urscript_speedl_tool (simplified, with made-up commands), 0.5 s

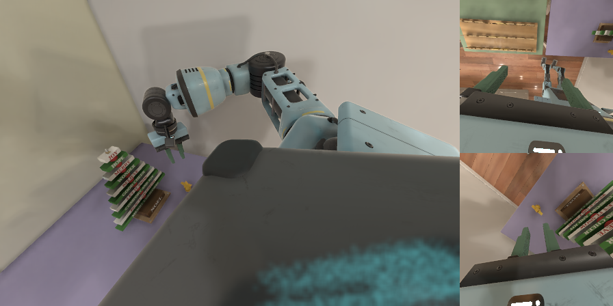R -193 406 386, 2 100 -2, -80 1 -60, 28. L -419 13 -252, 0 100 0, 46 0 89, 110. Base. Head -63 45. Camera 623, 0 71 71, 100 0 0

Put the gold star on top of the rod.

right: speedl(in_tool([-0.008, 0.002, 0.175, 0.01, -0.04, -1.02]), a=5)
right: rq_move(191)
left: speedl(in_tool([0.000, 0.000, 0.000, 0.00, 0.00, 0.00]), a=5)
left: rq_move(0)
set_base([0.000, 0.000, 0.000])
set_head([0.00, 0.00])
